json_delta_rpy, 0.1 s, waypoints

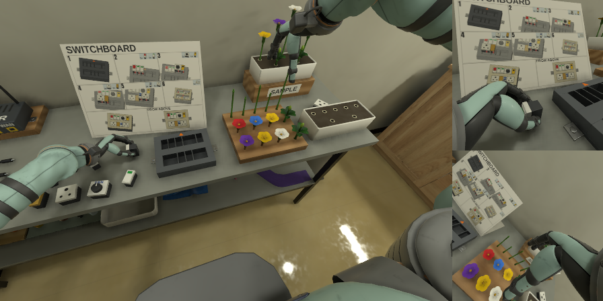R 487 -277 326, 0 0 -100, 100 0 0, 81, tips 13 -10 103, 18 89 104, 3 90 105. L 591 143 29, -2 -70 -71, -100 3 -1, 19, tips 13 -22 104, 18 -54 105, 4 -53 106. Base. Camera 139 -25 551, 55 -21 -80, -30 -95 4

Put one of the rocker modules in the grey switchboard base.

{"right": {"position": {"x": 0.0, "y": -0.7, "z": -0.2}, "rotation": {"roll": 0.0, "pitch": -0.1, "yaw": 0.0}}, "left": {"position": {"x": 0.1, "y": 0.1, "z": 0.3}, "rotation": {"roll": -0.3, "pitch": 0.6, "yaw": 0.5}, "grip": 0.01, "thumb": {"thumb_x": 2.0, "thumb_y": -21.1, "thumb_z": -7.1}, "index": {"index_x": -1.2, "index_y": 13.8, "index_z": -4.2}, "middle": {"middle_x": 0.0, "middle_y": 5.5, "middle_z": -3.2}}, "base": {"forward": 0.0, "left": 0.3, "turn_left": 0.0}}
